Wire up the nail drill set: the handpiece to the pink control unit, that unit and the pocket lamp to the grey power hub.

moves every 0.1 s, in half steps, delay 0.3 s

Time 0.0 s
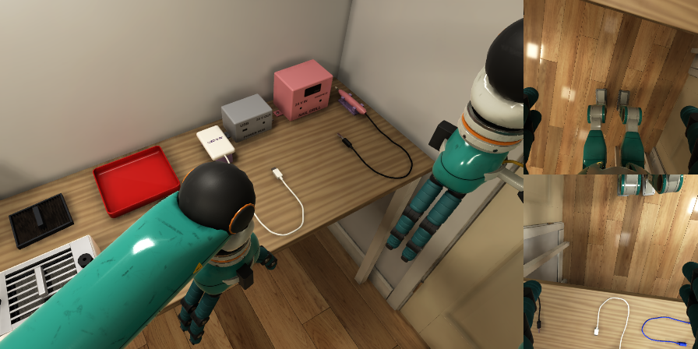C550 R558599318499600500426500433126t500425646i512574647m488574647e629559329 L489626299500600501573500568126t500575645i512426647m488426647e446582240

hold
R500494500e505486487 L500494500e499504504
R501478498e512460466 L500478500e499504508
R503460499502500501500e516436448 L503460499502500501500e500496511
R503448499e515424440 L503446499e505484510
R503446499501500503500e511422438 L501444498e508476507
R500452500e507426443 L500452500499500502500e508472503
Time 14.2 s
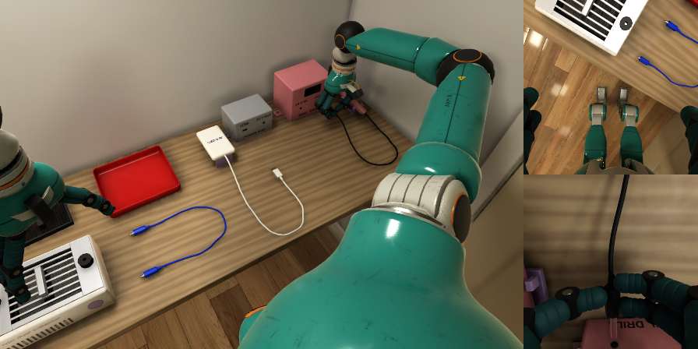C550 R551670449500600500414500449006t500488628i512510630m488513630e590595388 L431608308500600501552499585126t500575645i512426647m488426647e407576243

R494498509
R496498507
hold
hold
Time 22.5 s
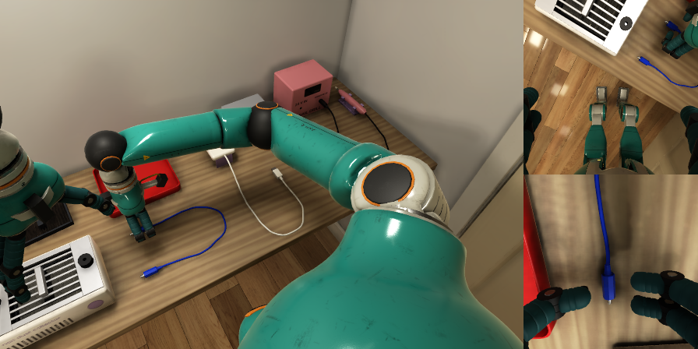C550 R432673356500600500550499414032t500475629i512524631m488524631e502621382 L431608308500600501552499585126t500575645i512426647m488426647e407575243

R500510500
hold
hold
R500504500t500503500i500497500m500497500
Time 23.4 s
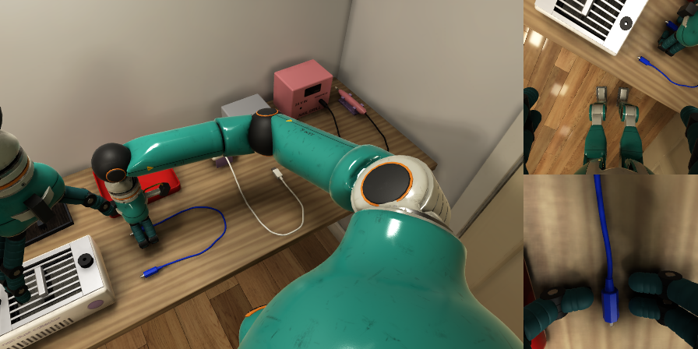C550 R432679356500600500551500414026t500479628i512522630m488521630e502624381 L431608308500600501552499585126t500575645i512426647m488426647e407575243

Rt500510496i500492497m500490496
Rt500511495i500492498m500489497
R500498500t500512493i500491497m500488496
R500498500t500513492i500490497m500487496
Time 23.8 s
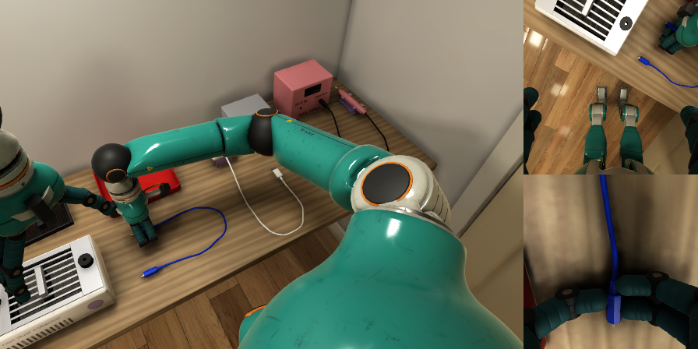C550 R432679356500600500551500414007t500489625i512512626m488514627e502624381 L431608308500600501552499585126t500575645i512426647m488426647e407575243

R500498500t500514491i500489496m500487495
Rt500515491m500486494
Ri500488494
hold
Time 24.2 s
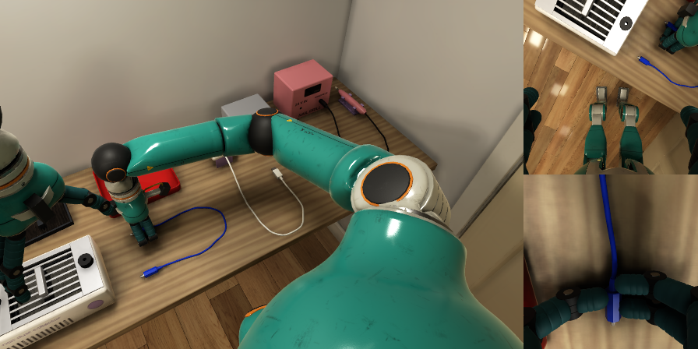C550 R432679356500600500551500414006t500489627i512511628m488513629e502624381 L431608308500600501552499585126t500575645i512426647m488426647e407575243

R500498500t500516489m500485493
R500480500
R503458503502502500500
R516444510502514500500
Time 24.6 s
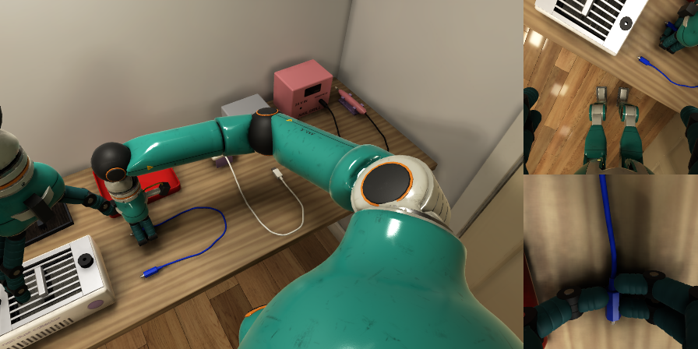C550 R432679356500600500551500414005t500490628i512511629m488513629e502624382 L431608308500600501552499585126t500575645i512426647m488426647e407575243

R535446520500528500500
R559454538498546500500
R577462550498560498500e575468549
R587464554498568498500e585460549
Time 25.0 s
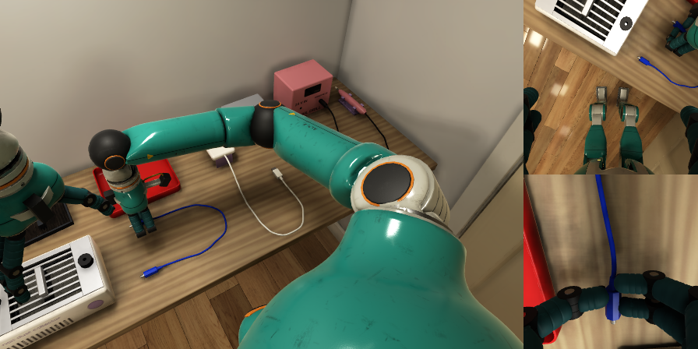C550 R435668358500600500541501409005t500490629i512511629m488513630e505620385 L431608308500600501552499585126t500575645i512426647m488426647e407575242

R587464554500570498500
R586468556500570498500
R588472558500568500500
R587480562498560500500
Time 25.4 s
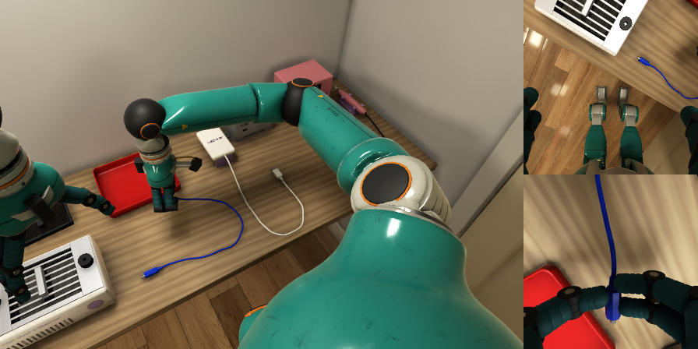C550 R451661368500600500501500400005t500490629i512511629m488513630e518614393 L431608308500600501552499585126t500575645i512426647m488426647e407575242

R584486564498550498500
R584492565500536498500
R584498567500526500500
R584506567500520500500
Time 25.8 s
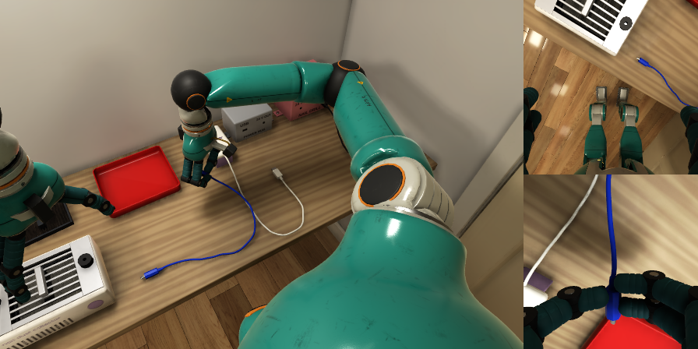C550 R469656381500600500455500411005t500490629i512511629m488513630e539608399 L431608308500600501552499585126t500575645i512426647m488426647e407575242

R581510569500518498500
R579510570500518498500
R581510571500518500500
R581510571500518500500
